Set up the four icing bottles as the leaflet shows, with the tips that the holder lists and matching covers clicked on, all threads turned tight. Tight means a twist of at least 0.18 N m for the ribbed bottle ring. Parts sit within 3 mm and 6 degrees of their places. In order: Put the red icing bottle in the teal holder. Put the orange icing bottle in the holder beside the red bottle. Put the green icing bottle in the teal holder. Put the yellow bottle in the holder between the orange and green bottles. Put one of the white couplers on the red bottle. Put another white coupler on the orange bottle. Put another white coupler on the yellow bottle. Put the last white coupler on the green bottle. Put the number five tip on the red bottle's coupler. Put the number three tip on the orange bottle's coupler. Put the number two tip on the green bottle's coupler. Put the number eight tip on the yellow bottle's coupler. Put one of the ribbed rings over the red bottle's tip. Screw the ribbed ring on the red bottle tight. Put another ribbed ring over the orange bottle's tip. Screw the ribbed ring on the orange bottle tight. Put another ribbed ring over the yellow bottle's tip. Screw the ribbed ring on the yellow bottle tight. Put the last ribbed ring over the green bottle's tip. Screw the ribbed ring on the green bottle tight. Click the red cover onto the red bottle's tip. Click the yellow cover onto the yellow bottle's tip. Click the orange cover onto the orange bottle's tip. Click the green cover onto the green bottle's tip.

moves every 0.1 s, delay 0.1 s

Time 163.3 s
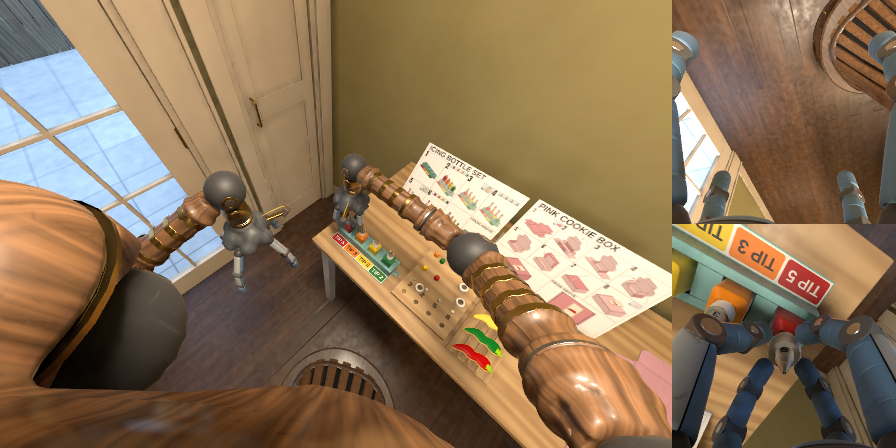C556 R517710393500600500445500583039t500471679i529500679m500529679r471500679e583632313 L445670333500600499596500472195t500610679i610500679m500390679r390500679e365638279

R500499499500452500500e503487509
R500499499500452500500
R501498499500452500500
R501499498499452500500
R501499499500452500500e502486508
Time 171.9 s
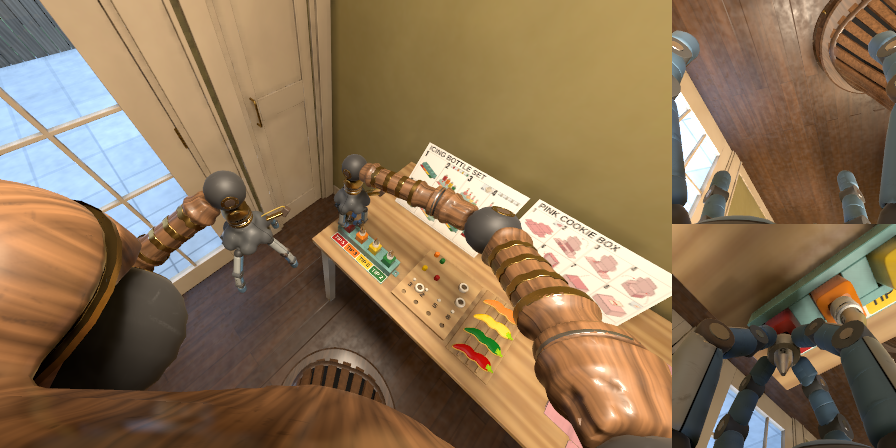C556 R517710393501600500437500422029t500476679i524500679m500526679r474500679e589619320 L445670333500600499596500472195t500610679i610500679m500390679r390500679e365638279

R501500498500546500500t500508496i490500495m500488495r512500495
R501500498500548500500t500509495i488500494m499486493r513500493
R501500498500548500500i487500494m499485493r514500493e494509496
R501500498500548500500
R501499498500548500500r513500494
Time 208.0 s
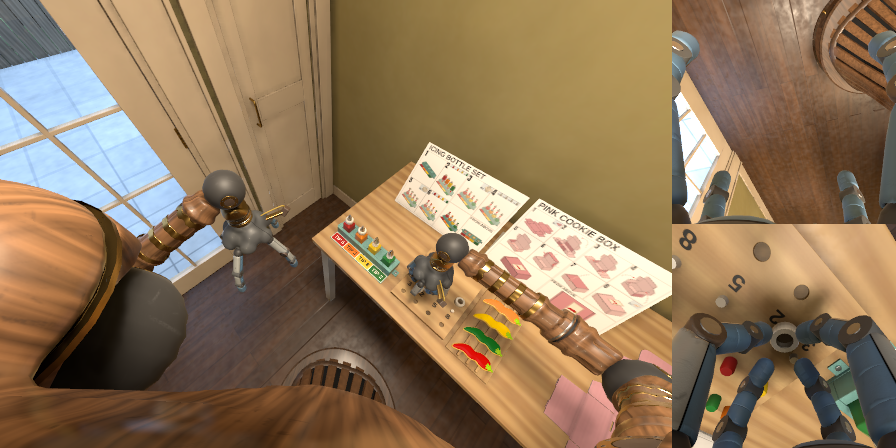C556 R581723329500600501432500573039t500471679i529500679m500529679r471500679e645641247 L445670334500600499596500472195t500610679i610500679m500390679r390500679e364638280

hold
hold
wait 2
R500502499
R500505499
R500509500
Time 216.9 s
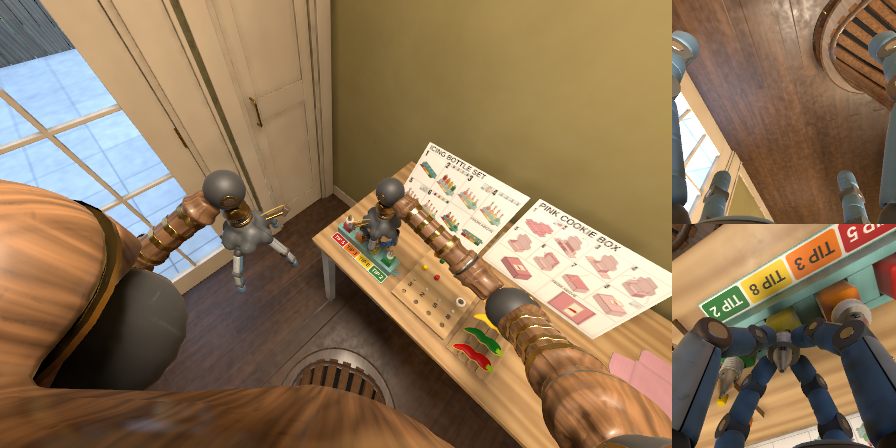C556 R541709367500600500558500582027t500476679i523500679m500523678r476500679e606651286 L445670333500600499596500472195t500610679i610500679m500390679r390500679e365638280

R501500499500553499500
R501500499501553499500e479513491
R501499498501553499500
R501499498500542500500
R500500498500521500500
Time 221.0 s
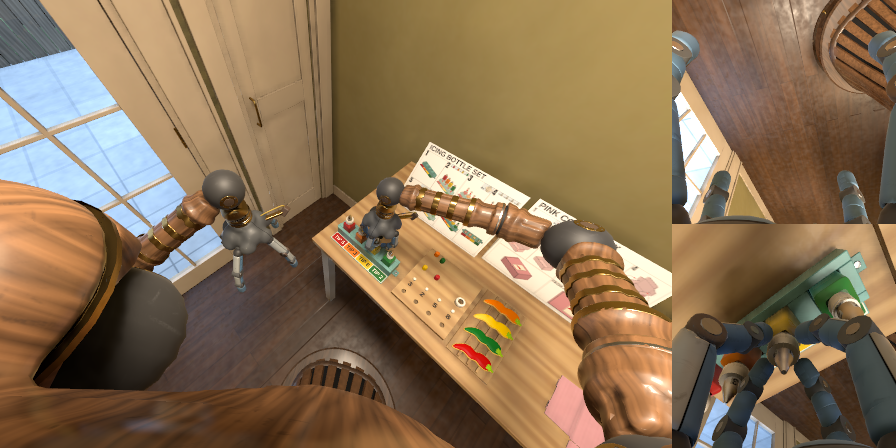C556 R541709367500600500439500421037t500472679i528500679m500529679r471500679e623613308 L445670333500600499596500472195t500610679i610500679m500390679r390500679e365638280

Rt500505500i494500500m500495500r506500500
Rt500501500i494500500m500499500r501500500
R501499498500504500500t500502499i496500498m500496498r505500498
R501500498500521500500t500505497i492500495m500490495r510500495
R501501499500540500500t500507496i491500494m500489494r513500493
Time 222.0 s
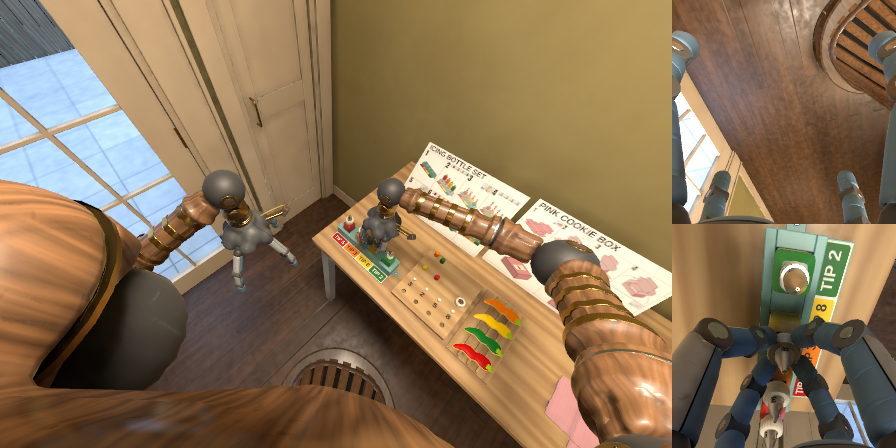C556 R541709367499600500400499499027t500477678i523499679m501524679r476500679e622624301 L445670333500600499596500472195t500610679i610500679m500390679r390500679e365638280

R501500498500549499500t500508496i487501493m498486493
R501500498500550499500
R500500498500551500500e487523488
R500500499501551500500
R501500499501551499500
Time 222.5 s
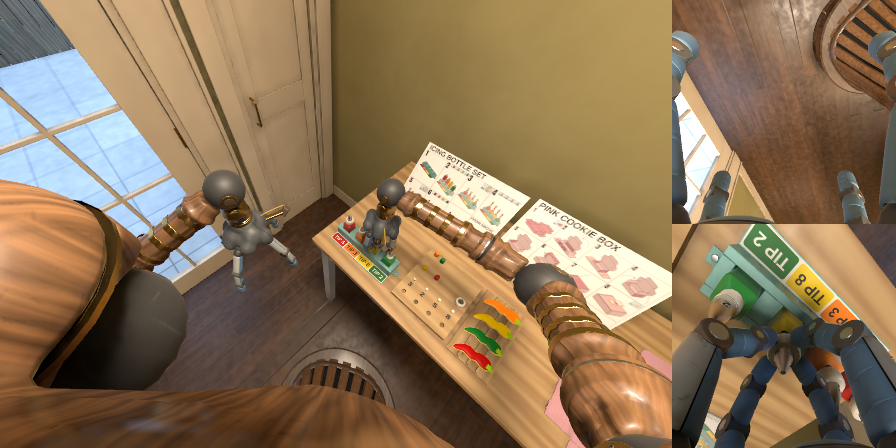C556 R541709367499600500443500582027t500477679i523500678m501524679r476500679e617637294 L445670333500600499596500472195t500610679i610500679m500390679r390500679e365638280

R501500498500552499500e483521489
R500500498500552500500
R500500499500552500500e481519489
R500500498500552500500
R500500498500553499500e478518489
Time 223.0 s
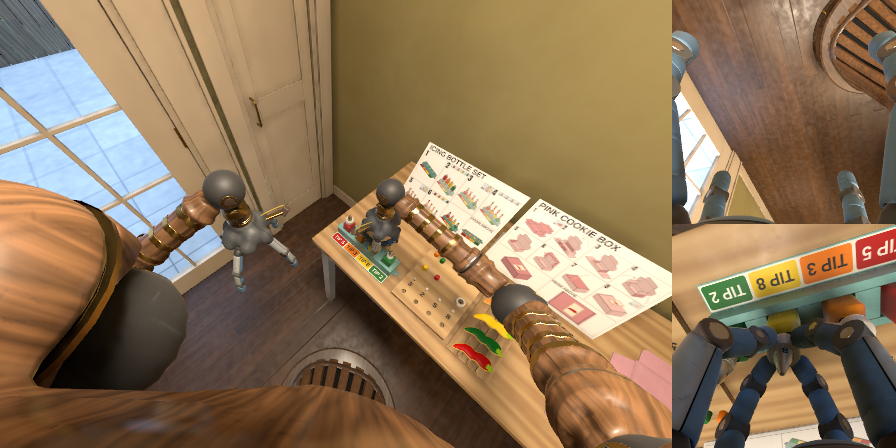C556 R541710367500600500539500592027t500477679i523500678m501524679r476500679e607650287 L445670333500600499596500472195t500610679i610500679m500390679r390500679e365638280

R500500498500554499500
R500500499501554499500e478515491
R500500499501554499500
R500500499500552500500e480511493
R500500498500533500500
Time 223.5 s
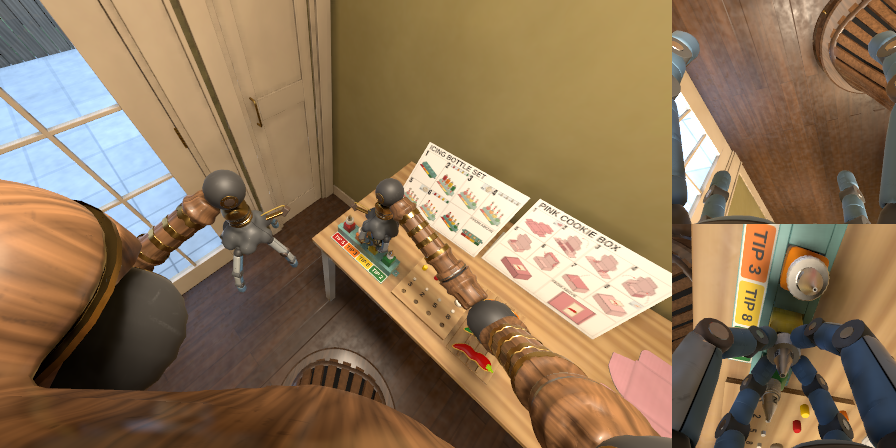C556 R541710367500600500599500513027t500477678i523500678m500524679r476500679e595659280 L445670333500600499596500472195t500610679i610500679m500390679r390500679e365638280

R501500498500511499500
hold
Ri488502495m498487494r515499493
R501499499500500500500
hold
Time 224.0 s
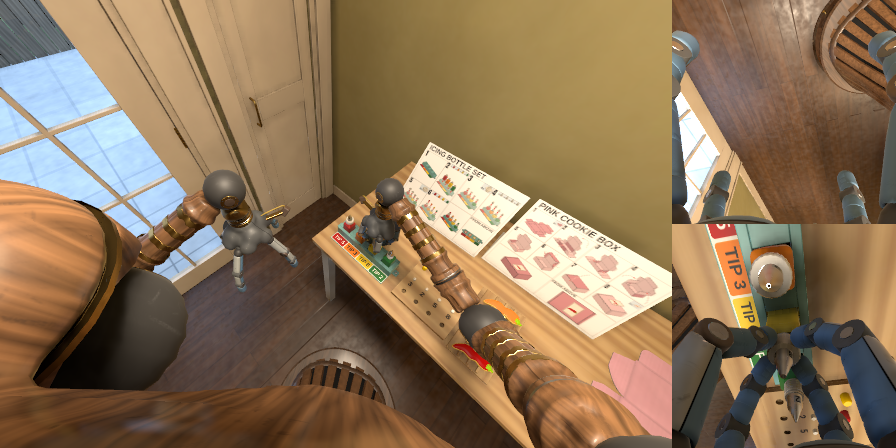C556 R541710367501600499598499482027t500477678i523500678m500524679r476500679e592661279 L445670333500600499596500472195t500610679i610500679m500390679r390500679e365638280

hold
hold
R501499499500500500500
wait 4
R500500498t500504498i494500497m499493497r508500496
Rt500499500i499500500m500499500r501500500
Ri501500500m500501500r499500500
Rt500498500i502500500m500502500r498500500
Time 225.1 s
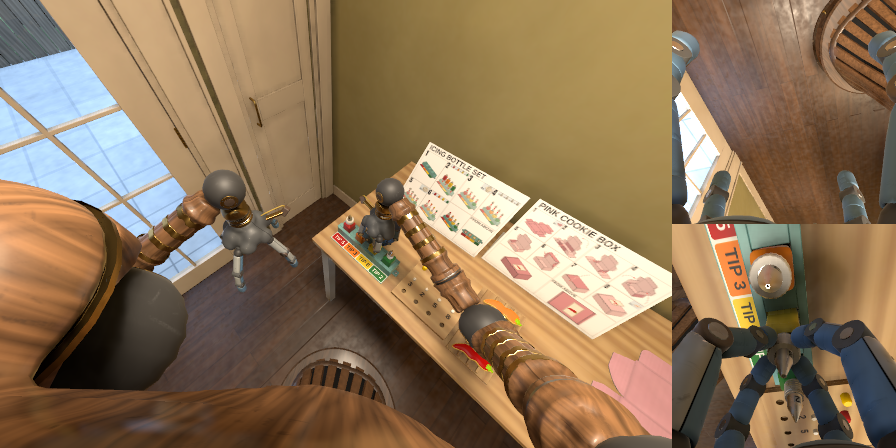C556 R541710367500600499598500482029t500476679i524500679m500525679r475499680e592661279 L445670333500600499596500472195t500610679i610500679m500390679r390500679e365638280

Rt500498500i502500500m500502500r498500500
R500500499501496500500t500497500i503500500m500503500r497500500
R500500499501476500500t500497500i504500500m500503500r497500500
R501499499500456500500e517488510
R501499499500448500500
R501499499500447500500e522483513
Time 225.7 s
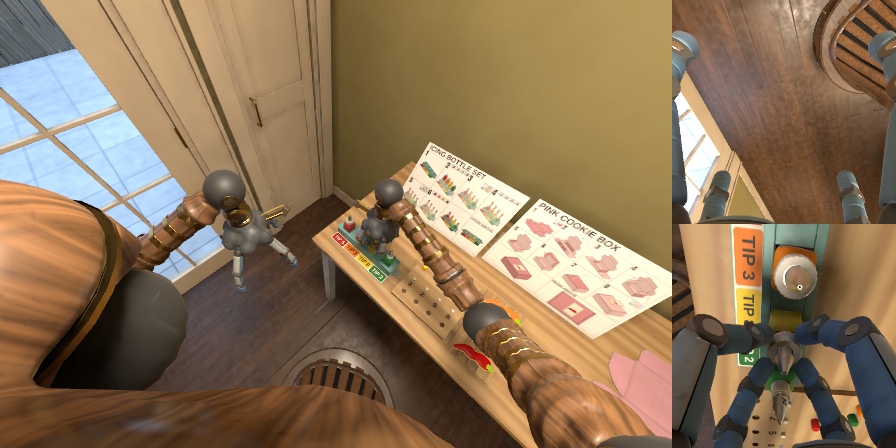C556 R541710367501600500598499518037t500472679i529500679m500529679r471500680e596659280 L445670333500600499596500472195t500610679i610500679m500390679r390500679e365638280

R501499499499447500500
R502499499499447501500r500500499e522480515
R500499499500447501500
R501498499500447501500t500499500e520478515
R501499499499447500500
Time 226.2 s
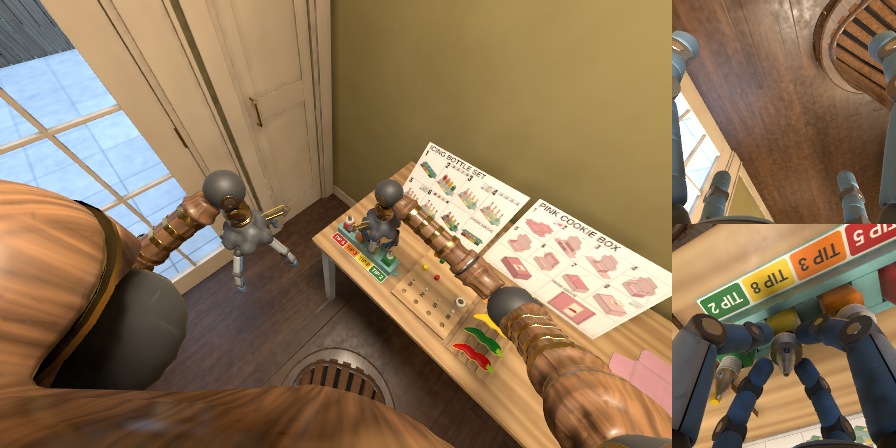C556 R541710367501600501535499594038t500471679i529500679m500529679r471500679e607649287 L445670333500600499596500472195t500610679i610500679m500390679r390500679e365638280

R502499499500448500500
R501499499500448501500e516476515
R501499499499449501500
R501498499499450500500
R500498499500450500500e509476515
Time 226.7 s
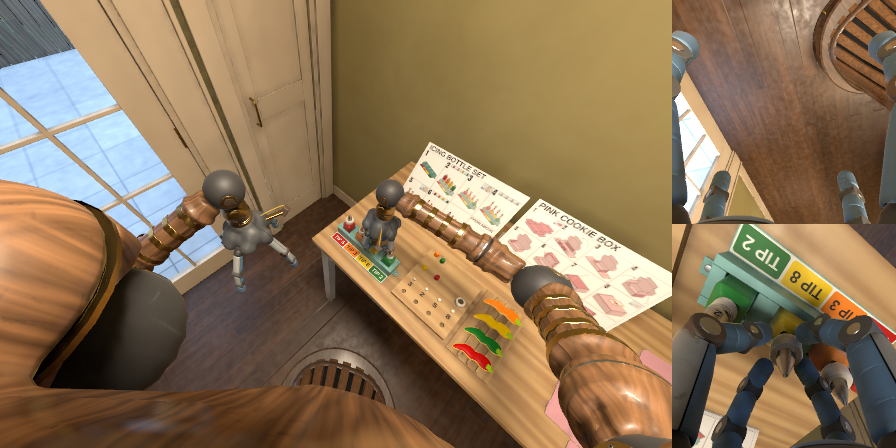C556 R541710367500600501438500579039t500471679i529500679m500529679r471500679e617636295 L445670333500600499596500472195t500610679i610500679m500390679r390500679e365638280

R500499499500449501500
R501499499500449501500
R501499499500451500500e505477514
R501499499500452500500
R501499499500452500500
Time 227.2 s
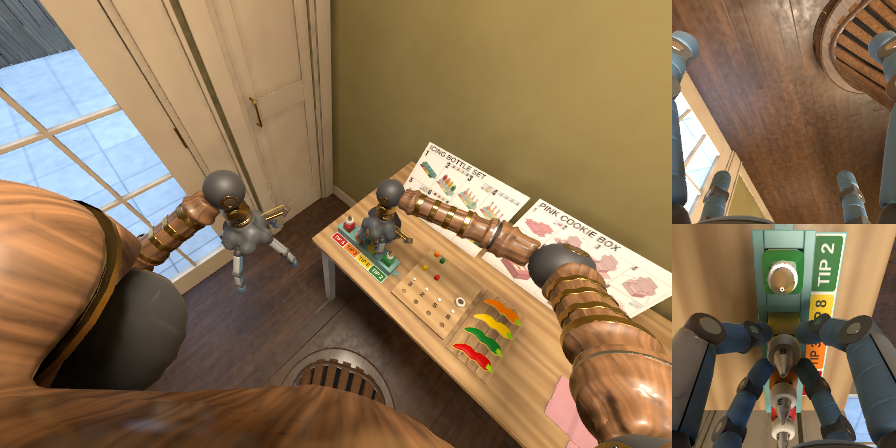C556 R541710367500600501400500493039t500471679i529500679m500529679r471500679e622624302 L445670333500600499596500472195t500610679i610500679m500390679r390500679e365638280

R500499499500452500500e501479513
R500499499500451500500
R501499499499452500500
R501499499499457500500
R501499499500475501500
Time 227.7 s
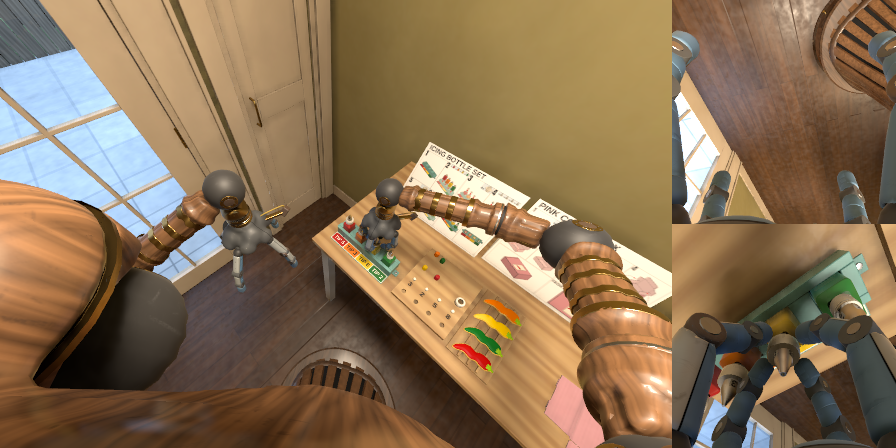C556 R541710367500600499447500415039t500471679i529500679m500529679r471500679e623612308 L445670333500600499596500472195t500610679i610500679m500390679r390500679e365638280

R501499498500492501500
hold
hold
R500499499t500503500i496500500m500495499r503500500
Rt500505500i495500500m500494499r505500500
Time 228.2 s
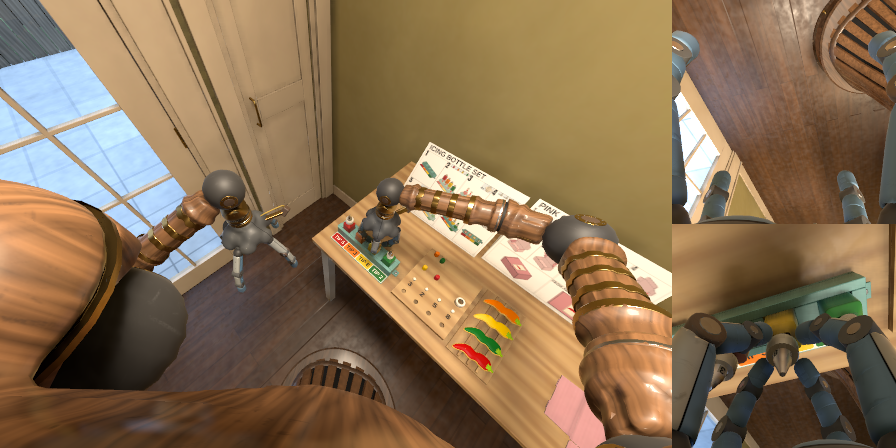C556 R541710367499600499468499405039t500471679i529500679m500529679r471500679e623610309 L445670333500600499596500472195t500610679i610500679m500390679r390500679e365638280

Ri495500500
R500499498501501500500t500505500i494500500m500495500r505500500
Rt500499500i494500500m500501500r500501500
R501500499500504500500t500502499i497500499m500497499r503500499e498498502
R501500499500521500500t500506497i493500496m500492496r509500496
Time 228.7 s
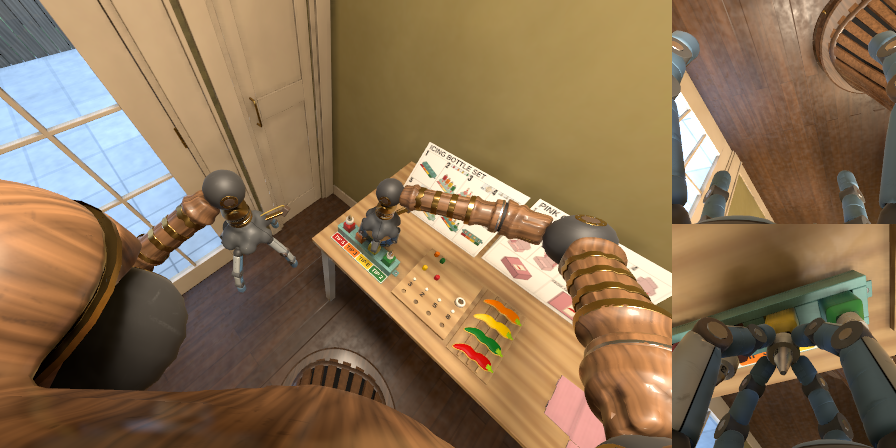C556 R541710367499600500466500406031t500474679i524500680m500525679r474500680e623610309 L445670333500600499596500472195t500610679i610500679m500390679r390500679e365638280

R501501499500539500500t500508496i491500494m500490495r512500494
R501501498500546500500i490501494m499489495r512500494
R501500498500548500500t500508496i489501494m499489494r512500494e497519491
R501500498500549500500t500509496i487501493m499487494r514499493
R501500498500549500500
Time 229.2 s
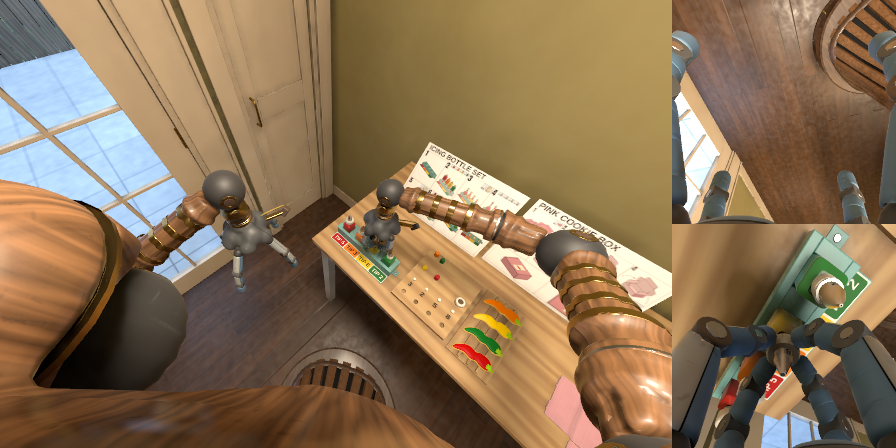C556 R541710367499600500410499456028t500476678i523500678m500524678r475500679e623618305 L445670333500600499596500472195t500610679i610500679m500390679r390500679e365638280

R501500499500548500500t500508496e494520491
R501500499500549500500i488500494
R501499498500550500500
R501499498500551500500e490521489
R500500499500551499500
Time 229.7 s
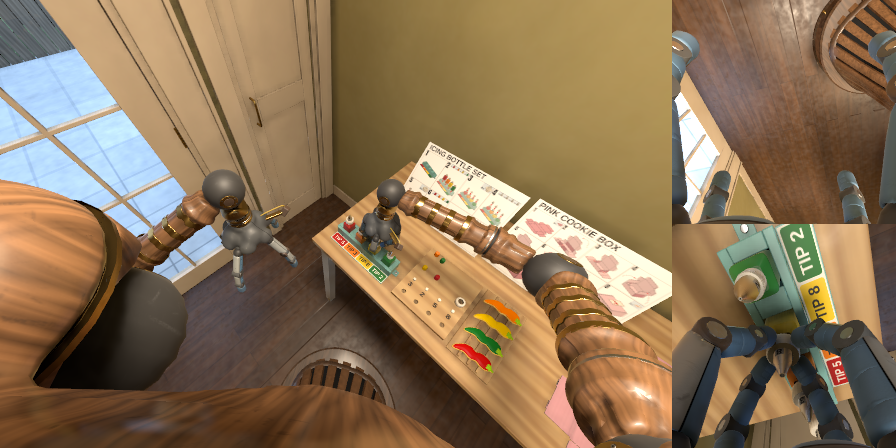C556 R541710367499600500413499549028t500476678i523500678m500524678r475500679e620630298 L445670333500600499596500472195t500610679i610500679m500390679r390500679e365638280

R500500499500550499500
R500499498500550500500e486522489
R501499498500551500500
R501499499500552500500
R500499499500548499500e483518490
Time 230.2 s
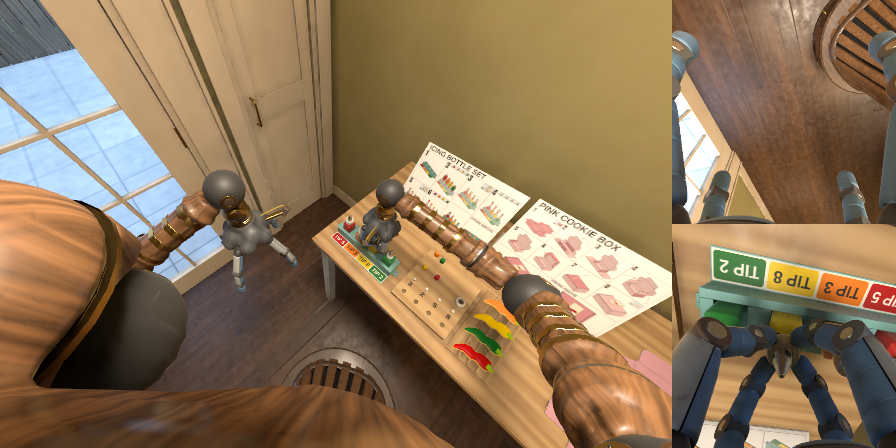C556 R541710367500600500493500600028t500476678i523500678m500524678r475500679e613643291 L445670333500600499596500472195t500610679i610500679m500390679r390500679e365638280

R500499498501538499500
R500499498501531499500
R500499499500528500500e489508496
R501499499500527500500
R501499499500528500500
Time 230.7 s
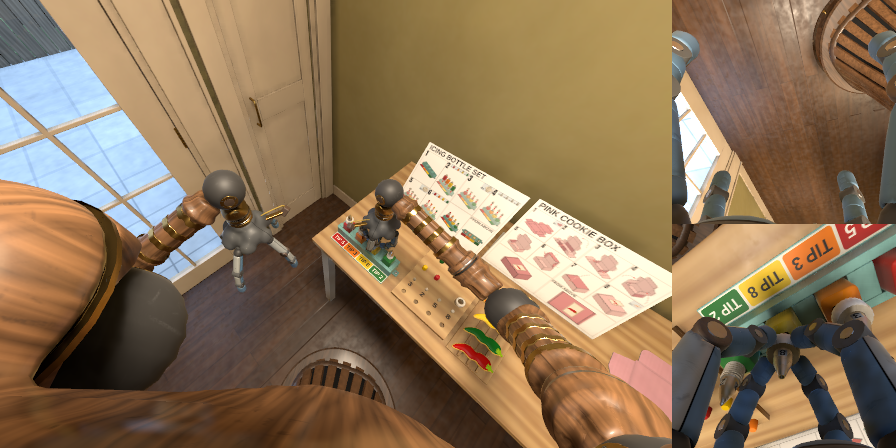C556 R541710367500600500558500581028t500476678i523500678m500524678r475500679e605651286 L445670333500600499596500472195t500610679i610500679m500390679r390500679e365638280

R500499498500528500500
R500499498500528500500t500507497i489501495m498489494r512499494e490507497
R500499498500528499500t500508496i488502494m497487493r514498493
R501499499500528499500r514497493
R501499499501528500500i487504493m495487494
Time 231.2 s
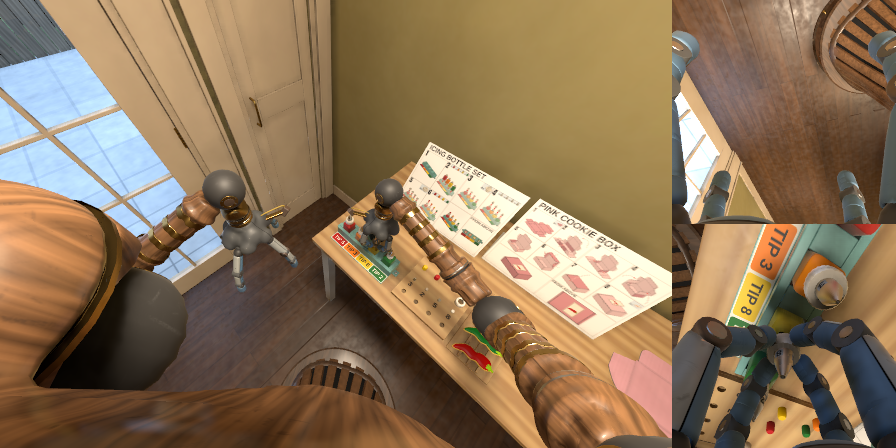C556 R541710367501600499592500539028t500476678i523498679m503524678r475502679e599656282 L445670333500600499596500472195t500610679i610500679m500390679r390500679e365638280

R500499498501528500500i487506493m493488494r514495493e490506496
R500499498500528500500
R501499498500528500500i488509494m490487494r514492493
R501499498500523500500i488510494r513491493
R501499498500512500500
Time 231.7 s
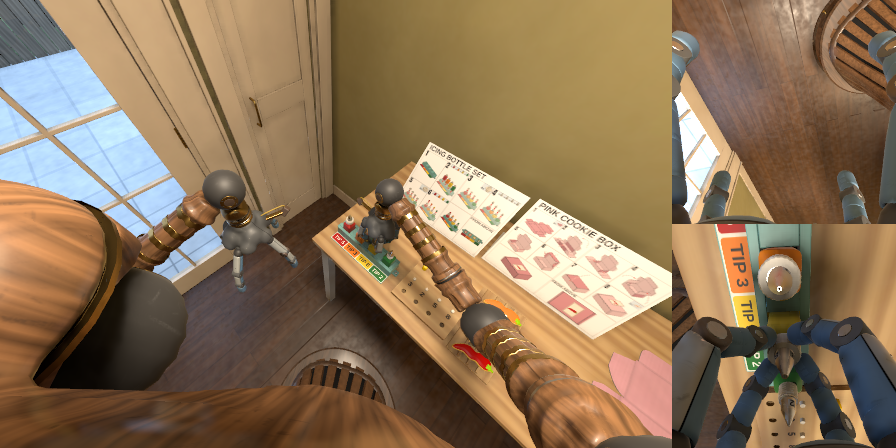C556 R541710367500600499599500488027t500476678i523495678m505523678r477503678e593660279 L445670333500600499596500472195t500610679i610500679m500390679r390500679e365638280

R501499499500498500500i488512494m489487494r512489494
hold
hold
hold
hold
R501499498500509500500
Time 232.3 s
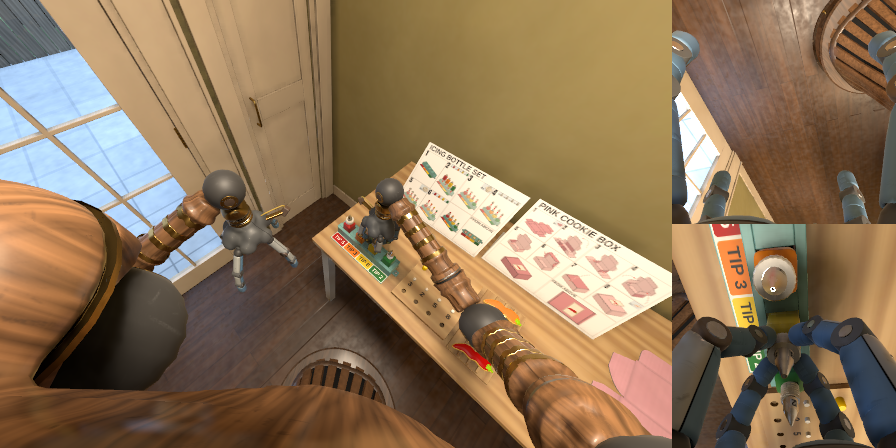C556 R541710368500600499599500488027t500476678i523497678m503523678r477502678e592661279 L445670333500600499596500472195t500610679i610500679m500390679r390500679e365638280

R501499498500517500500
R501499498500519500500
R501499498500518500500
R501499499501512500500
hold
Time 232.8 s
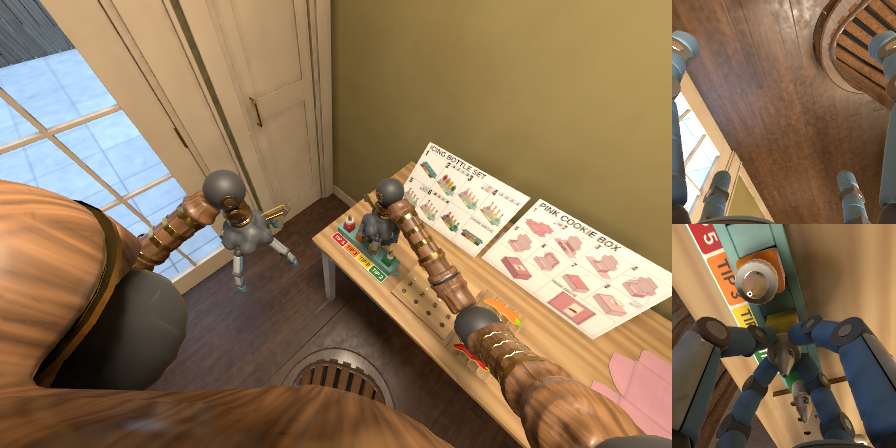C556 R541710367500600499593500464027t500476678i523496678m505523678r476503678e589662278 L445670333500600499596500472195t500610679i610500679m500390679r390500679e365638280

R500499498500502500500
hold
Rt501507497i491509495m496491495r510493495
Rt500502499i497503499m497497499r503497499
R500499498500502500500t500499500i501500500m500501500r499500500
Rt500498500i501500500m499501500
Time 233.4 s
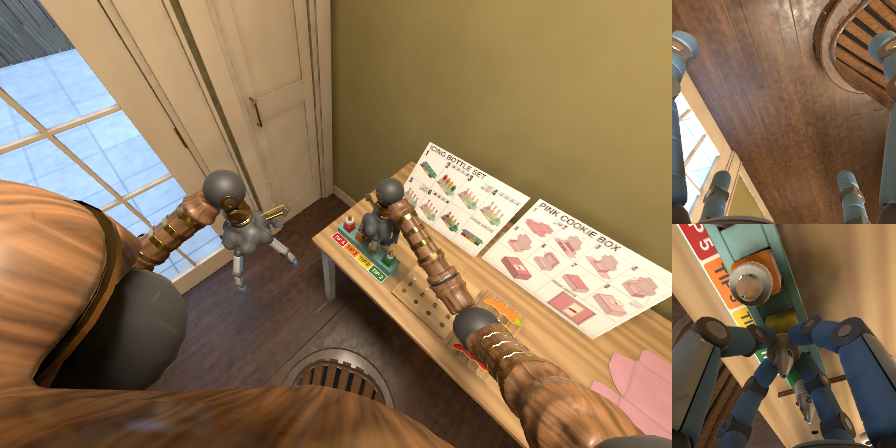C556 R541710368500600499592500461028t500475678i523495678m506523678r476504678e588663277 L445670333500600499596500472195t500610679i610500679m500390679r390500679e365638280

R501500498t500498500i502501500m498502500r498499500
Rt500498500i502501500m498502500r498499500
R501498499t500496500i504501500m499504500r495499500
R500495499t500497500r496499500e503497504
R500490499t500499500e504496505
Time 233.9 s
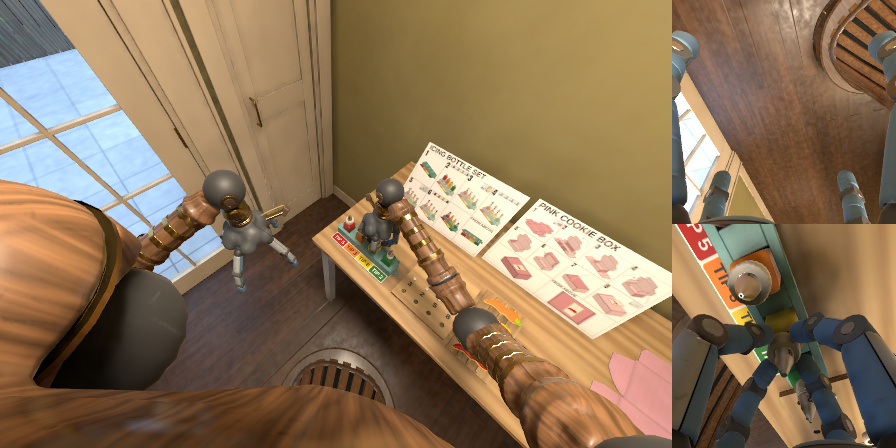C556 R541710367500600499592500460034t500472679i527495679m505526678r473504679e588663277 L445670333500600499596500472195t500610679i610500679m500390679r390500679e365638280

R501482499t500499500i502502500m498503500r499498500e504495507
R502475498i502503500m497502500r499498500
R507473495500498500500i502504500m496502500r499498500
R513476490500496500500
R522484484500490500500e518499492
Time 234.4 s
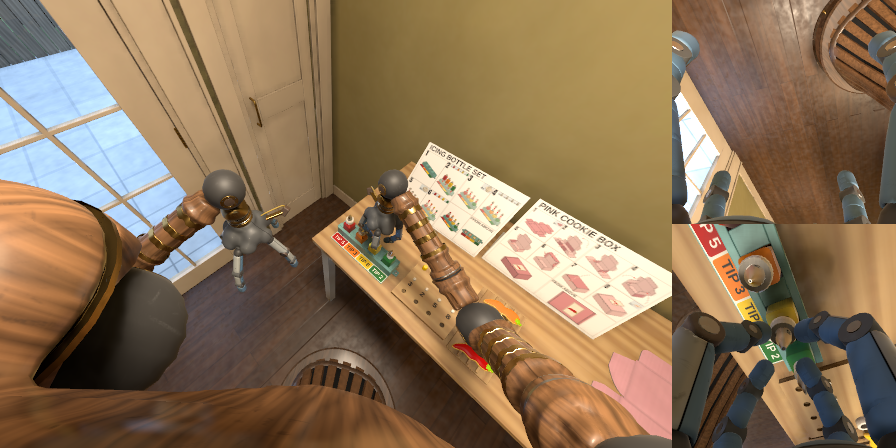C556 R542700367500600500592500461040t500469679i530498679m502530678r470501679e591661280 L445670333500600499596500472195t500610679i610500679m500390679r390500679e365638280

R529491479500484500500r500499500e531497488
R534496476499477500500e536496483
R537499474499470500500e534497478
R538502473499467500500e531499473
R538505472499466500500e529499471
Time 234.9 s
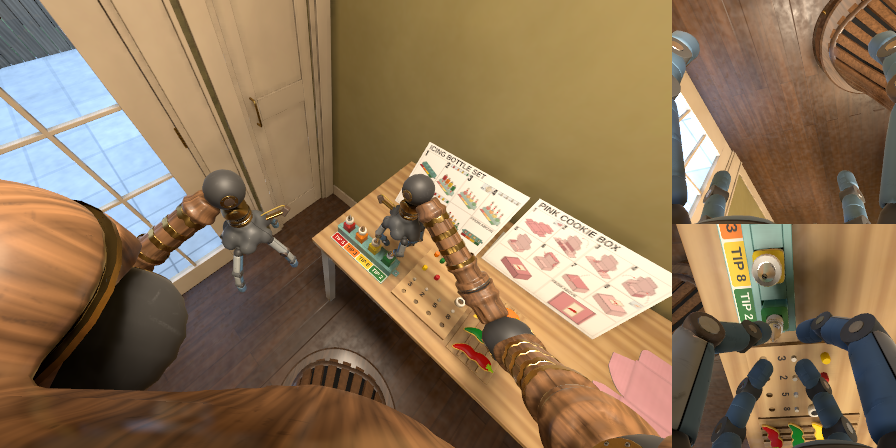C556 R558695356500600501600500497041t500469679i531499679m500530678r469500679e605661270 L445670333500600499596500472195t500610679i610500679m500390679r390500679e365638280

R539508472499466500500e530497469
R539512472499466500500e532494469
R538516472499466500500e534490468
R539518472499465500500e536486468
R539518472499464500500e538481468
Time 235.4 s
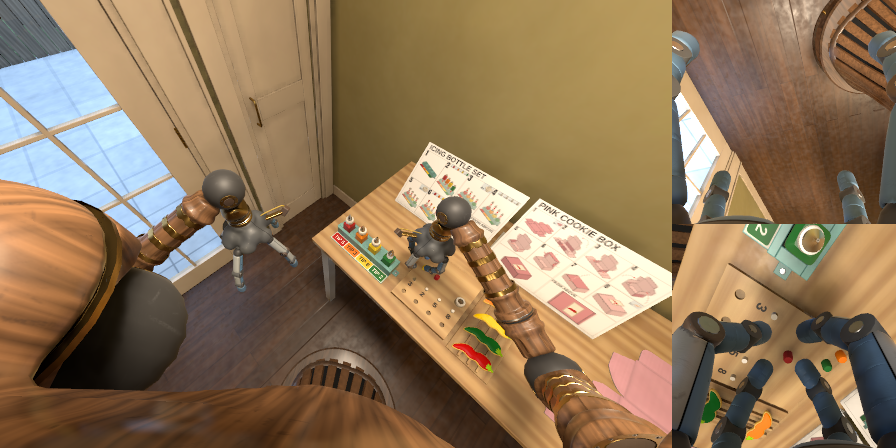C556 R578701341500600501581500559041t500469679i531500679m500530678r469500679e623659251 L445670333500600499596500472195t500610679i610500679m500390679r390500679e365638280

R539518472499464500500e538477469
R538518472499465500500e537473469
R538517472499465500500
R538517473499467500500
R536517474500472501500
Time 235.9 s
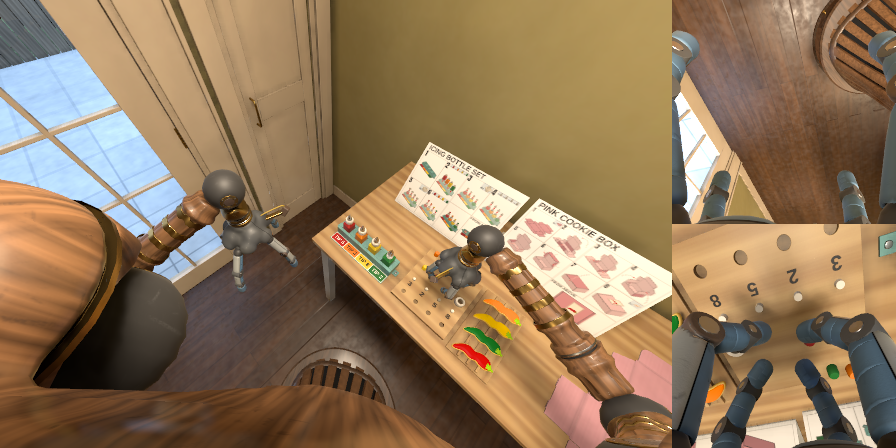C556 R600711327501600500524500597041t500469679i531500679m500530678r469500679e644646232 L445670334500600499596500472195t500610679i610500679m500390679r390500679e364638280

R531517477500480501500
R524517483500490500500
R515516489499497500500
R507512494499499500500
R502507498
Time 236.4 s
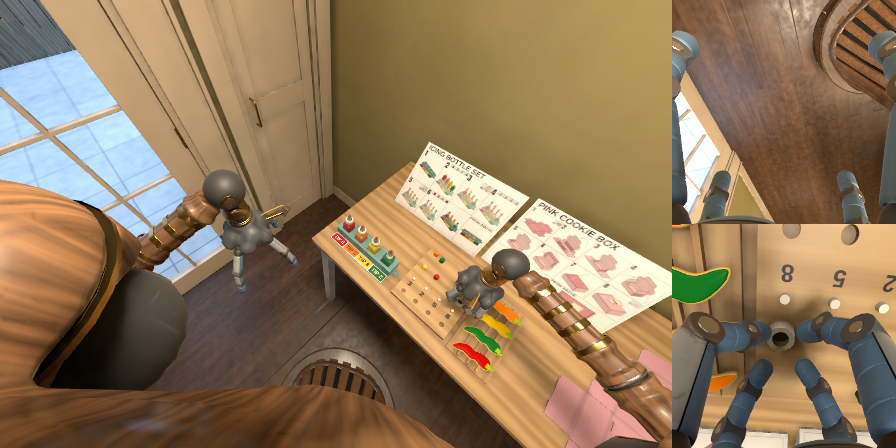C556 R615721316500600500492500600041t500469679i531500679m500530678r469500679e651637220 L445670334500600499596500472195t500610679i610500679m500390679r390500679e364638281

hold
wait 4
R499500499
hold
R499499499
hold
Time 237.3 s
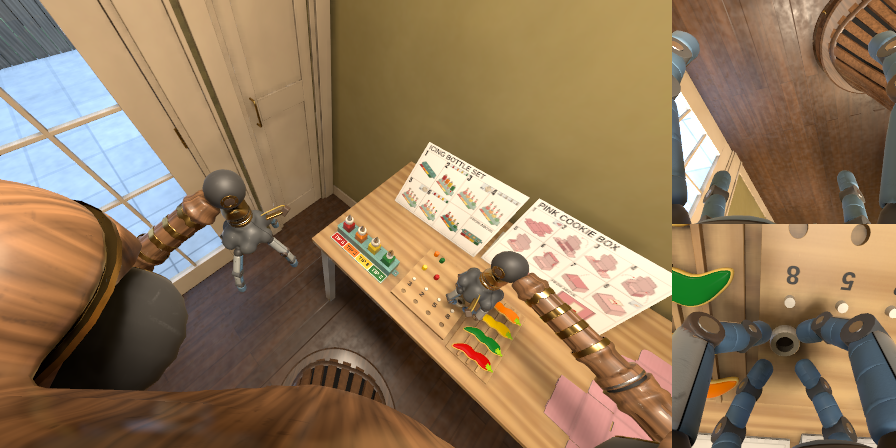C556 R615723316500600500492500600041t500469679i531500679m500530678r469500679e651638219 L445670334500600499596500472195t500610679i610500679m500390679r390500679e364638281

hold
R500502500
R500505501
R500508501501500500500
R501510500
R501509500
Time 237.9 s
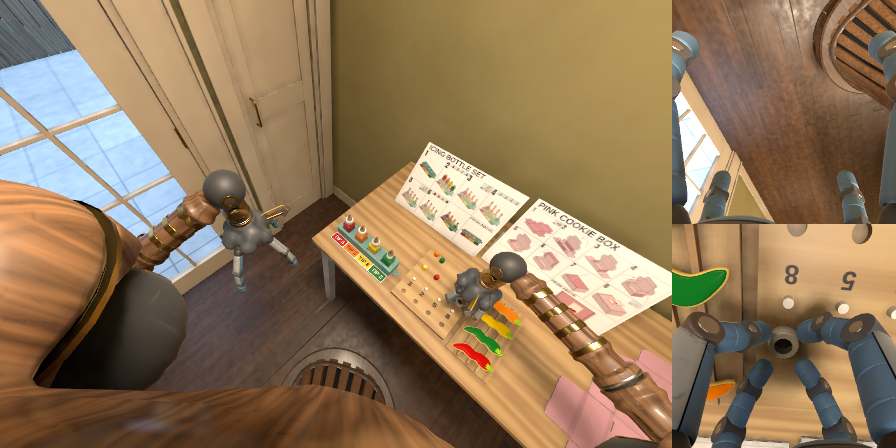C556 R615726316500600500492500600041t500469679i531500679m500530678r469500679e650638219 L445670334500600499596500472195t500610679i610500679m500390679r390500679e364638280

R500506499
R499502499
hold
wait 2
Rt500505500i495500500m500496500r505500500
hold
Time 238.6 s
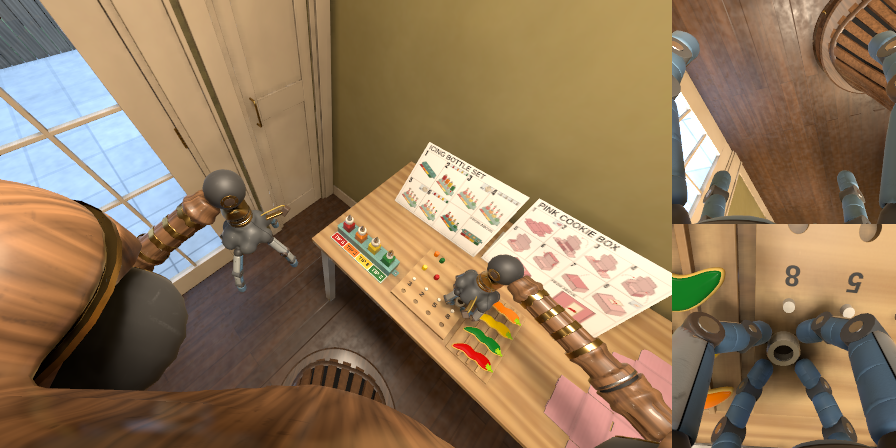C556 R615729316500600500492500600041t500469679i531500679m500530678r469500679e650639219 L445670334500600499596500472195t500610679i610500679m500390679r390500679e364638281

hold
R500500499500501499500t500505500i495500500m500496500r505500500
Rt500505500i495500500m500496500r505500500
R499499499m500496500r505500500
R499495500t500502499i496500498m500497498r504500498
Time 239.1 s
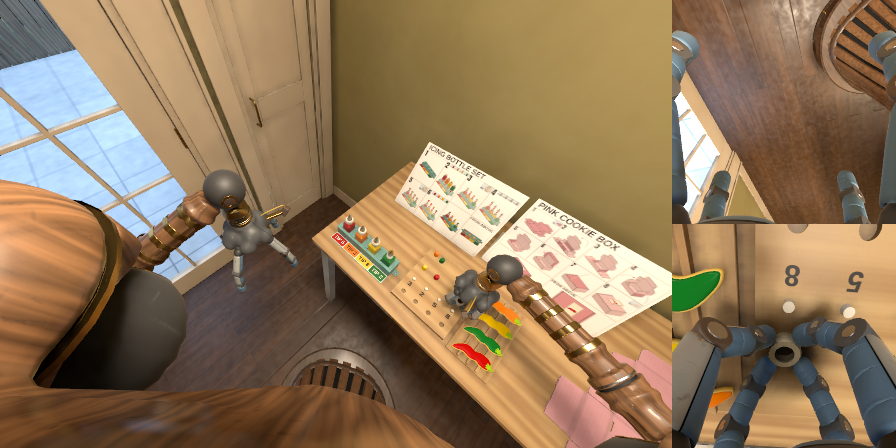C556 R616729316500600500493500600030t500476679i525500679m500526679r475500679e650640219 L445670334500600499596500472195t500610679i610500679m500390679r390500679e364638281

R498490501500499500500t500504496i492500495m500492495r508500495
R492483504500498500500t500507495i488500493m500488493r512500493
R484478509500494500500m500489495
R477477513500480500500
R472478517500464500500
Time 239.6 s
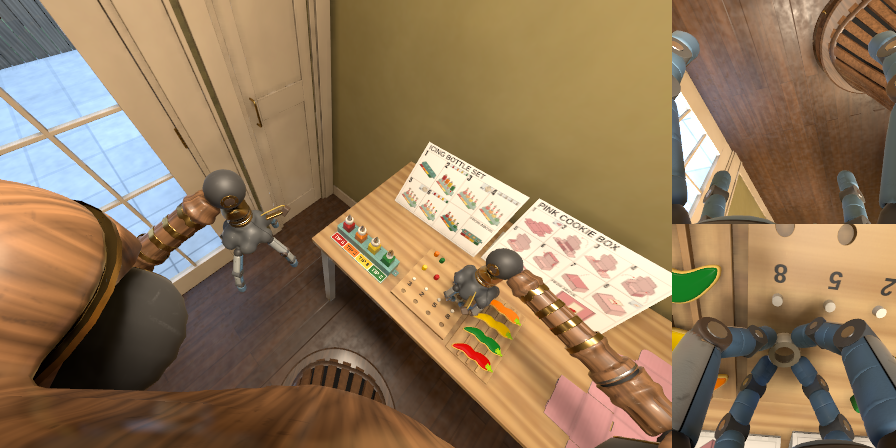C556 R612722319500600500488500599028t500477678i524500678m500524678r476500678e651638223 L445670334500600499596500472195t500610679i610500679m500390679r390500679e364638281

R472480517500454501500e519469545
R473482516500450501500
R475483515500448500500
R474483515500448501500
R474482515500448501500
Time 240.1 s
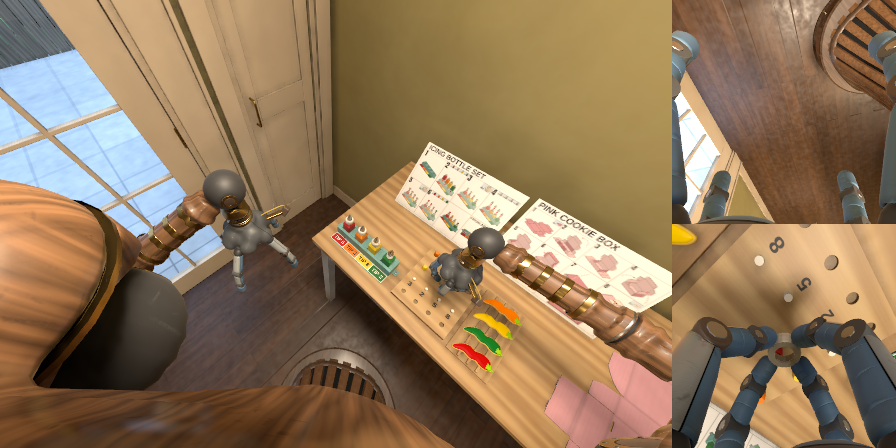C556 R597711328500600500417500555028t500477678i524500678m500524678r476500678e659622247 L445670334500600499596500472195t500610679i610500679m500390679r390500679e364638280

R474482515500448501500
R474483515500448501500
R475483515501448501500e494466544
R475483515501448501500
R474484515500448500500
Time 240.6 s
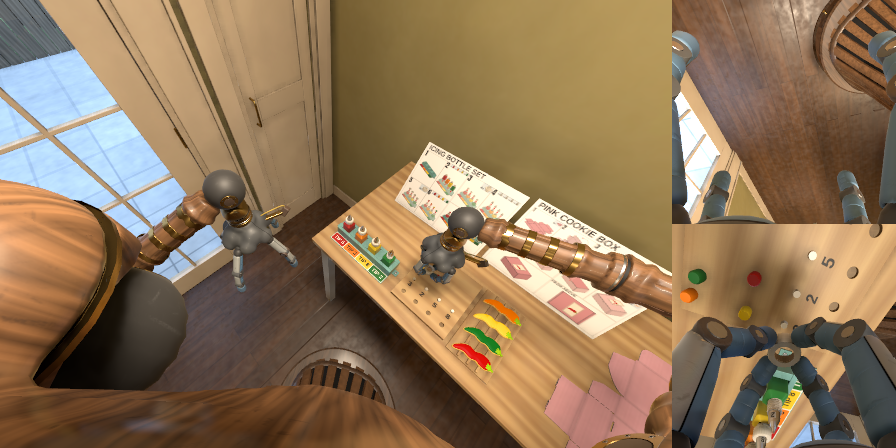C556 R582702337499600500409499458028t500477678i524500678m500524678r476500678e659603272 L445670333500600499596500472195t500610679i610500679m500390679r390500679e364638280

R473486516500448500500
R473489516500448501500
R472493516500449501500
R472497516501451500500e476483535
R472500517501456500500e474487533
